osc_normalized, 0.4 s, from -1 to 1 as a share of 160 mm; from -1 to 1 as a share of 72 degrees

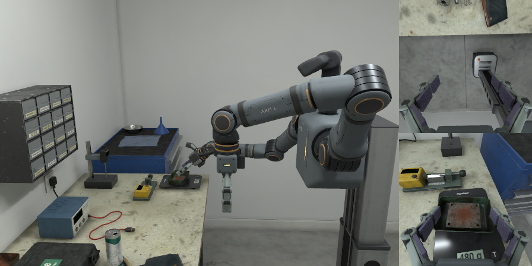R 649 -556 80, 78 -11 -62, -14 -99 0, 102. L 402 337 339, 0 0 -100, 0 -100 0, 106. Camera 407 1204 767, 7 -96 -26, -100 -7 -2

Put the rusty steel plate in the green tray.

[-0.338, -0.147, 0.280, -0.003, -0.001, 0.114, -0.99, -0.005, -0.002, 0.002, 0.000, 0.000, 0.000, -1.00]
